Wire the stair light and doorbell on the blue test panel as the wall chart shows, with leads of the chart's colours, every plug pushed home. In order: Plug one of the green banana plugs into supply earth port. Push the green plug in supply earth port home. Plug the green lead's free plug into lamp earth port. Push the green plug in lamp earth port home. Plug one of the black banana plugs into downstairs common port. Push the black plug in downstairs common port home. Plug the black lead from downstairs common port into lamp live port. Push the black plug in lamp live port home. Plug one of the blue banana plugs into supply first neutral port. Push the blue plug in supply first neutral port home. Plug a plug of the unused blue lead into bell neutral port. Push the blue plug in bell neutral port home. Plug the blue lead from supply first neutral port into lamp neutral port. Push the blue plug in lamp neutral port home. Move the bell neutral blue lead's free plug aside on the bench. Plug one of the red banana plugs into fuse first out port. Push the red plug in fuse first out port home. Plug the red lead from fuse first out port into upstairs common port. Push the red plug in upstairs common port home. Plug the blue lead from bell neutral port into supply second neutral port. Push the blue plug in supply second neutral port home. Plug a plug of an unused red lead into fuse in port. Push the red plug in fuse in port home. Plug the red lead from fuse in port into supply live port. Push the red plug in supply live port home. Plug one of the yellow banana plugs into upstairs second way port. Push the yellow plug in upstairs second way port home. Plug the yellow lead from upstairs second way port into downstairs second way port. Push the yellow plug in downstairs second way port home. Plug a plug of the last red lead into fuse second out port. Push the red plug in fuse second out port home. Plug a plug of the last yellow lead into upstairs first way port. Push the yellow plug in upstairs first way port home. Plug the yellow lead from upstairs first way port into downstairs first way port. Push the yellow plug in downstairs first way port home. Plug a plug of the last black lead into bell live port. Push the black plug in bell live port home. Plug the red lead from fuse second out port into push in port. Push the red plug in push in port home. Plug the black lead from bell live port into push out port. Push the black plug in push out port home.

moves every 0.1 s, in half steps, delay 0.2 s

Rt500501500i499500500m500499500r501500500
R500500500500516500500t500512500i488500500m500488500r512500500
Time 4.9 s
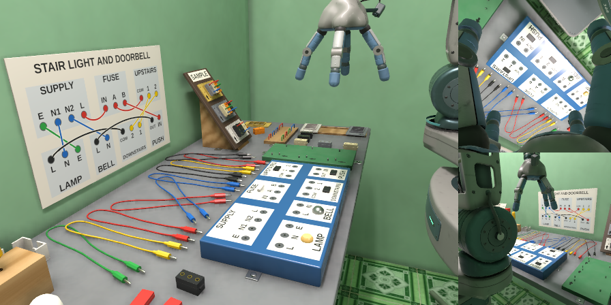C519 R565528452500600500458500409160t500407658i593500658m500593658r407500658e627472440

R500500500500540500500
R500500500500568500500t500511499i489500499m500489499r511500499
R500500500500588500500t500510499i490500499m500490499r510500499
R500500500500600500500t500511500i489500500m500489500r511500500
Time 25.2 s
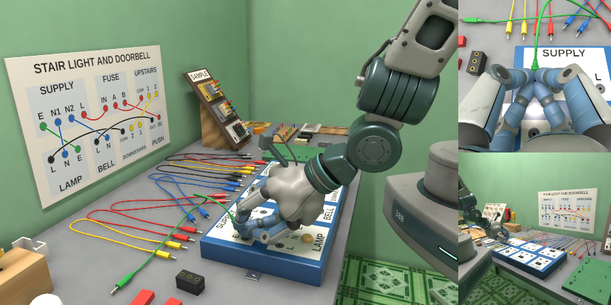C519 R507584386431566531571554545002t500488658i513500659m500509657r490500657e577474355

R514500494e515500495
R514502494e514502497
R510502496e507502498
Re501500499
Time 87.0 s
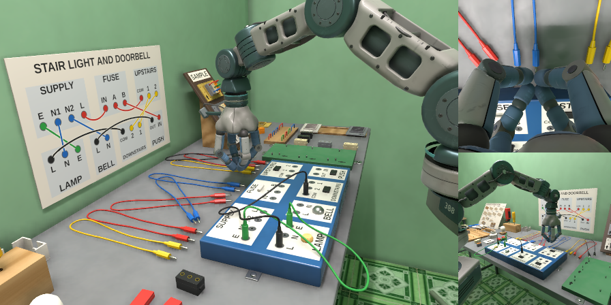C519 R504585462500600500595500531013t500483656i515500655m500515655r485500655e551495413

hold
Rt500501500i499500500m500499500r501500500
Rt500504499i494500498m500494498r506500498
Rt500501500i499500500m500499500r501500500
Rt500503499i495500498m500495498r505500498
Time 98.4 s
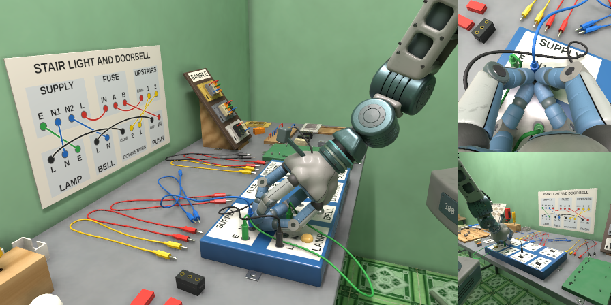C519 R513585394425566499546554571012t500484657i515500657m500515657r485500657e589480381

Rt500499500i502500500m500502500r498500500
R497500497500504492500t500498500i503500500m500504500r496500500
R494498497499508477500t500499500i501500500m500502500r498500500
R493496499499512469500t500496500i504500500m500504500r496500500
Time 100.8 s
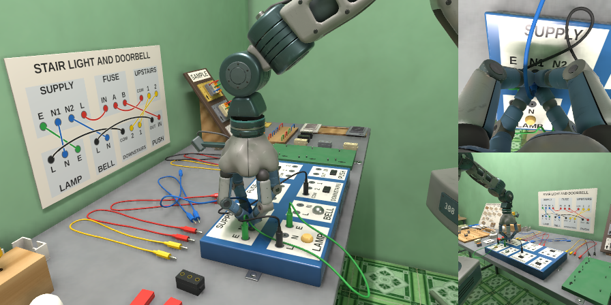C519 R508584394500600500590500543004t500488653i512500653m500511652r489500653e564479371

R499520499
R499522499
R499526499
R500528500499500499500
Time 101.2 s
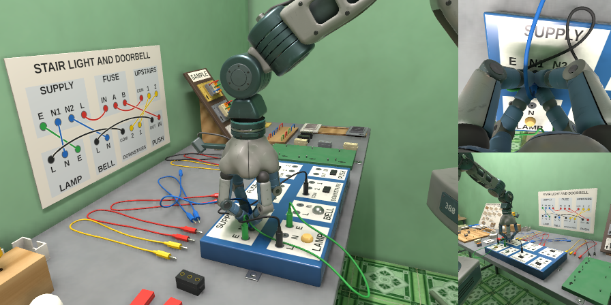C519 R508584394500600500590500543004t500488653i512500652m500511652r489500653e563479371

hold
hold
hold
hold
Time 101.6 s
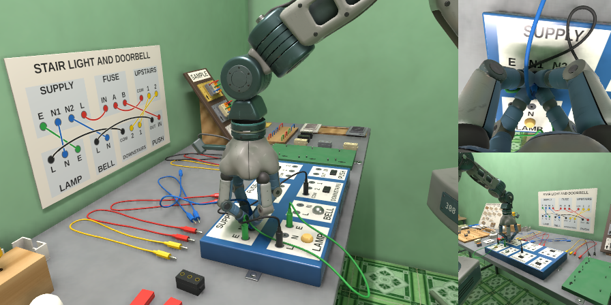C519 R508586394500600500590500543004t500488653i512500652m500511652r489500653e563480372

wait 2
R497512497t500523483i464500469m500465470r536500468
R497510497t500521486i467500474m500468474r533500473
Rt500514492i476500484m500477484r524500483
Rt500499500i495500498m500496498r505500497
R499510499t500489504i510500504m500510504r490500504
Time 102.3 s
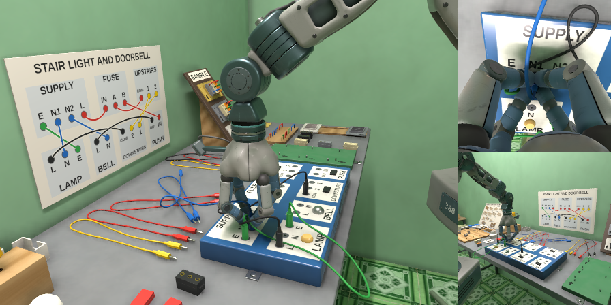C519 R508586394500600500590500543005t500488653i512500653m500512652r488500653e563480372

Rt500488505i512500505m500513505r487500505
Rt500488505i513500505m500514506r486500505
R499498499t500495502i507500503m500507503r492500503
R500484500i502500500r495500501
R499472501m500499499
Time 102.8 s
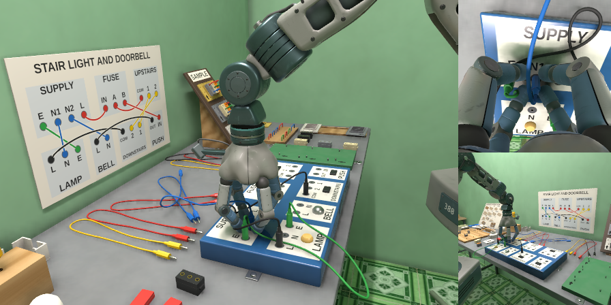C519 R508587394501600500590500543029t500476658i524500658m500524658r477500658e562480372

R499464501t500501499
R500462503r501500500
R499464504t500501500r502500499
R496464504500496500500
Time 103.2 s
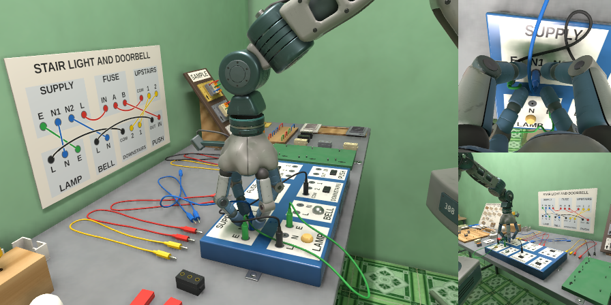C519 R508581394500600500590500544029t500476657i524500657m500524657r474500658e565478371

R496466504500478500500
R494466506500454500500r501500500
R495466509500426500500
R492468512499402499500
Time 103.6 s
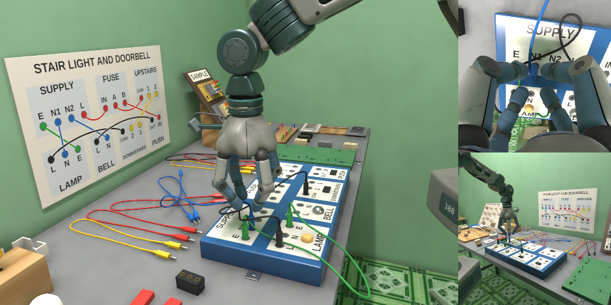C519 R507573395500600500585500553028t500476658i524500657m500524657r475500657e567476371

R488472516499392499500
R482476519499390499500e492502509
R481480520499390501500e489504512
R481486523499390501500e485506516
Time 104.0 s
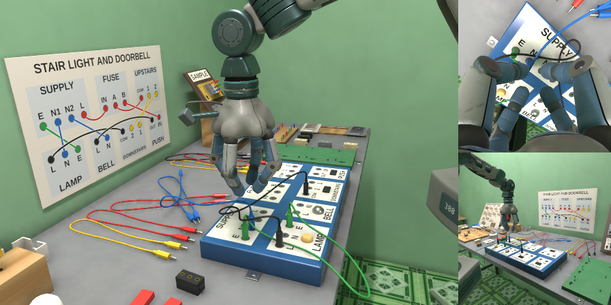C519 R505567398501600500530500595028t500476658i524500657m500524657r476500657e566475372

R478492529500390500500
R475496529500390500500
R477496527499390499500
R477496527499388499500
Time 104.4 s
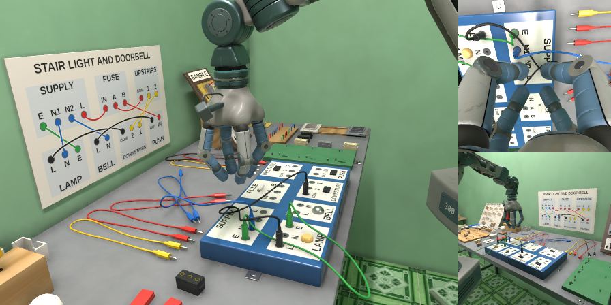C519 R500564403500600500452500588028t500476658i524500657m500524657r476500657e562476376

R477498527499388501500
R477500527499390501500
R478500529499390501500
R477500527500390500500e478510520
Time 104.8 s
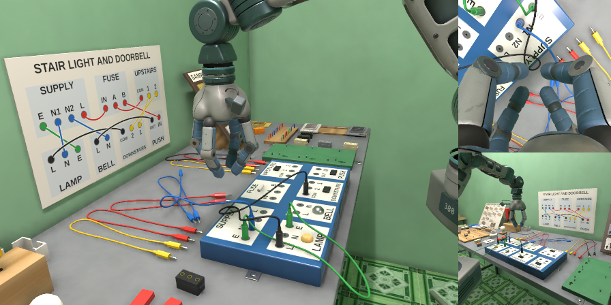C519 R495563409500600500403501526028t500476658i524500657m500524657r476500657e557477381

R477502527500390500500e475514520
R477502527499390501500e478512523
R478504529499390501500
R478504529499390501500
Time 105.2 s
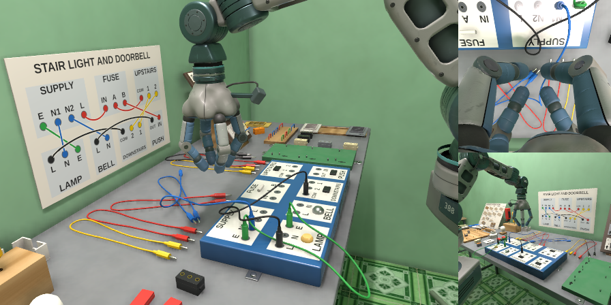C519 R490563415501600500420500440028t500476658i524500657m500524657r476500657e553479386

R478508526500390500500
R477510527501390501500
R478514526499390501500
R481516523499390501500
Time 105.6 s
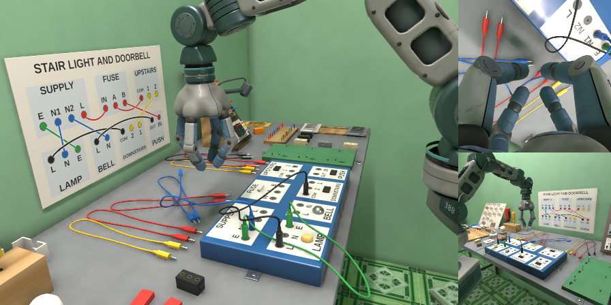C519 R485565421501600500488500401028t500476658i524500657m500524657r476500657e548481392

R483522520499390501500
R486528517499394501500e485518516
R489532514499412501500e488516513
R492534509501436501500
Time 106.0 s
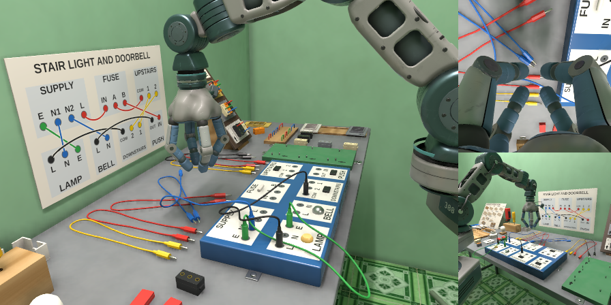C519 R482569425501600499555499416028t500476658i524500657m500524657r476500657e544484397

R496534504501466501500
R497536503500488500500t500504500i496500500m500496500r504500500
R497534497t500503499i497500499m500496499r504500499
R496534493t500503500i496500500m500496500r504500500
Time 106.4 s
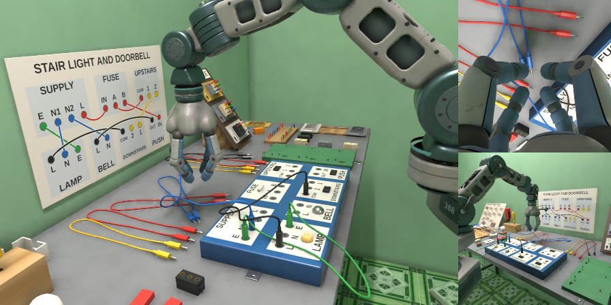C519 R480576427501600500583499444028t500476658i524500657m500524657r476500657e541487399

R494528483t500503499i497500499m500497499r503500499
R490524476t500505498i493500497m500494497r507500497
R488518472t500501500i499500500m500499500r502500500
R487512471t500499501i501500501m500501501r499500501
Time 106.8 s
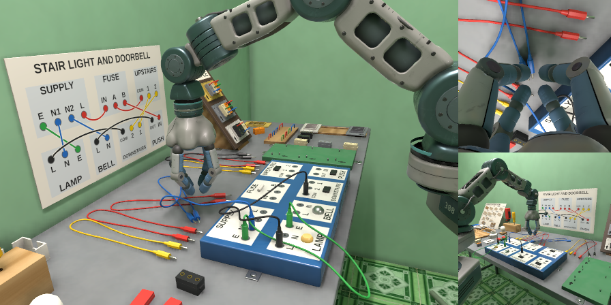C519 R479583425501600500583499444019t500481657i520500657m500519657r480500657e539489399

R487508468
R487506471
R493502482t500499500i501500501m500501501
hold
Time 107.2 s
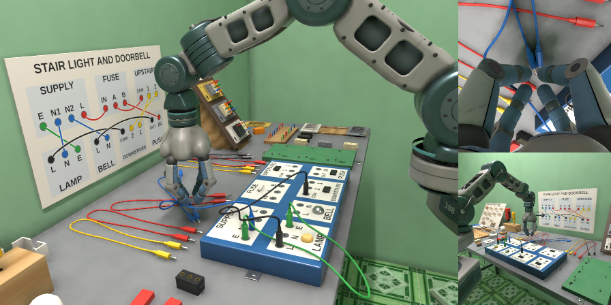C519 R476585418501600500583499444019t500481657i519500657m500519657r481500657e537491395

hold
hold
hold
hold
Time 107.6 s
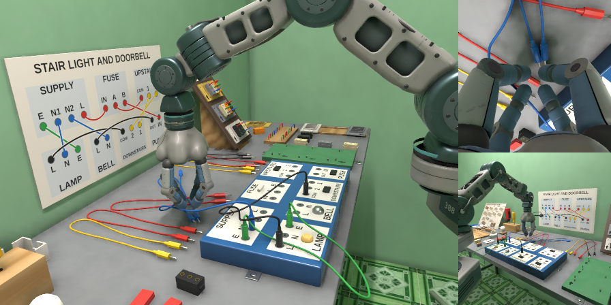C519 R476585417501600500583499444021t500480657i520500658m500520658r481500657e537490395

hold
R500500503
hold
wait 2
R496510504490488499500
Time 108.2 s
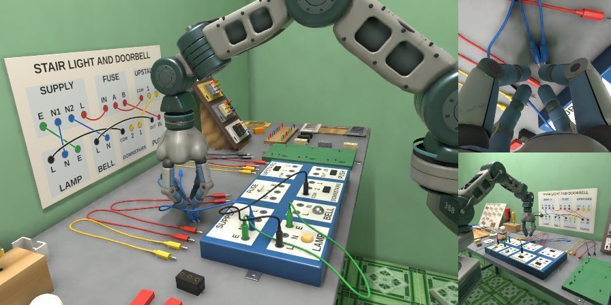C519 R476585417501600500583499444021t500480657i520500658m500520658r481500657e537491395

R493522510482476496500
R492530517477472495500
R493530516476470493500
R496530510477470492500
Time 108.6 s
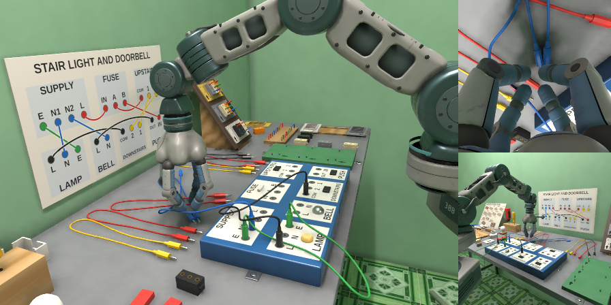C519 R474589419504599490590492456021t500480657i520500658m500520658r481500657e534495403

R497530509479474491500
R499524504486484495500
R503516503
R507514498497498500500
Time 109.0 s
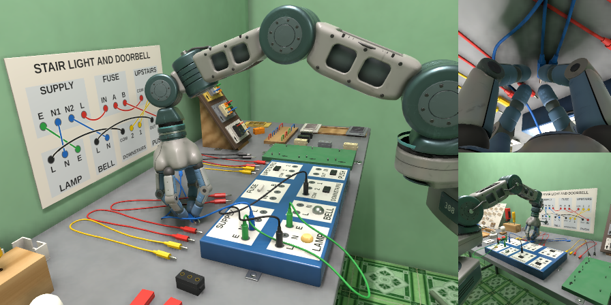C519 R474594421513597478595482475021t500480657i516500655m500520658r481500657e529507415

R508512500t500505500i501500503m500495500r505500500
R507510501
Rt500505500i503500504m500495500r505500500
Rt500505500i503500504m500494500r505500500
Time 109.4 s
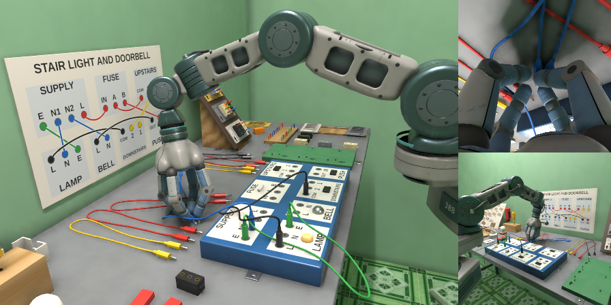C519 R475595421513597477595482476013t500484658i509500653m500516658r484500657e529506415

Rt500505500i503500504m500494500r505500500
Rt500506500i503500504m500494500r505500500
Rt500506499i502500503m500493499r505500500
Rt500508499i501500504m500492499r506500500
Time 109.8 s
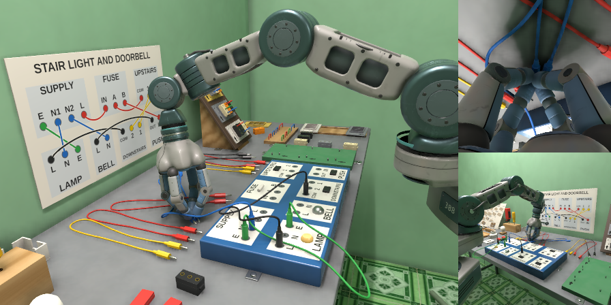C519 R475595421513597477595482476007t500487659i507500654m500513659r488500658e529506415

Rt500509498i501500503m500491498r507500499
Rt500509498i500500503m500489498r508500499
Rt500510497i498500502m500489497r509500498
hold
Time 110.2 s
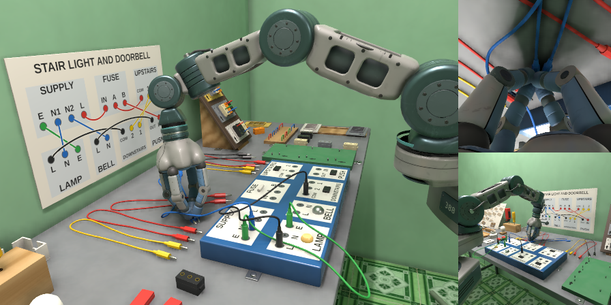C519 R475594421512597478595482476005t500488661i507500656m500512662r490500660e529506415

Ri497500501
Ri496500500
Rt500512494i496500498m500484493r513500494
Rt500517491i489500493m500477488r520500489
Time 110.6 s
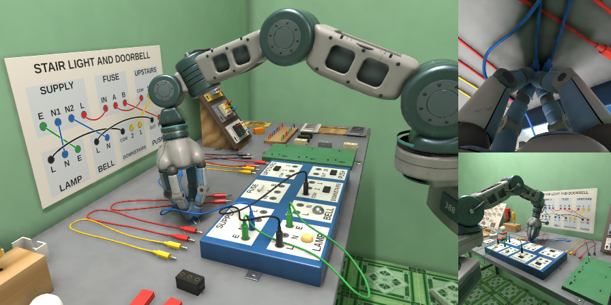C519 R475594422512597478595482476005t500488662i506500658m500513662r490500661e530506415

Rt500522488i483500489m500471483r527500484
Rt500522488i482500489m500470482r527500483
hold
hold
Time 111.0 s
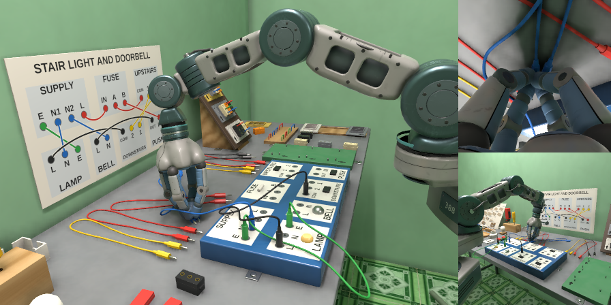C519 R475594421512597478595482476003t500489661i505500656m500511662r491500661e529506415

hold
R503504494t500521489i484500491m500472484r525500485
R501496496t500519490i485500492m500474485r523500486
Rt500513492i492500495m500482489r516500490
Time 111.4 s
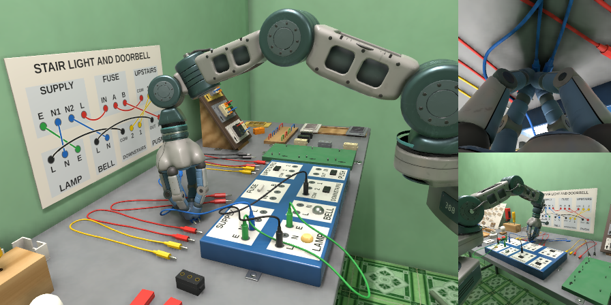C519 R475594421513597477595482476003t500489661i506500657m500511662r491500661e530506415

R500496500t500501495i504500498m500497493r501500495
Rt500491497i513500500m500507495r490500497
Rt500492497i513500501m500508496r490500497
Rr491500499
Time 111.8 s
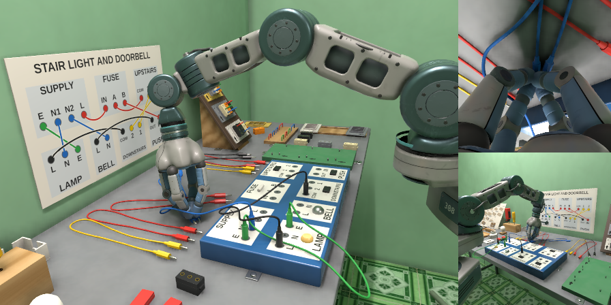C519 R475594421513597477595482476008t500486659i509500655m500514659r489500658e530506415

hold
hold
hold
R501492499
R501482499501502501500
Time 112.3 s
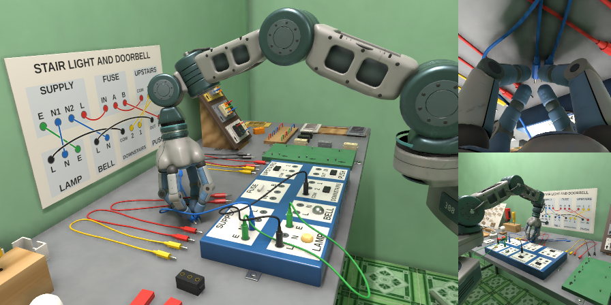C519 R475594421513596477595482476020t500480657i519500657m500520657r480500657e530506415

R501478496509510505500
R501478493517518508500
R503478489523524508500e525454427
R504478487524528509500
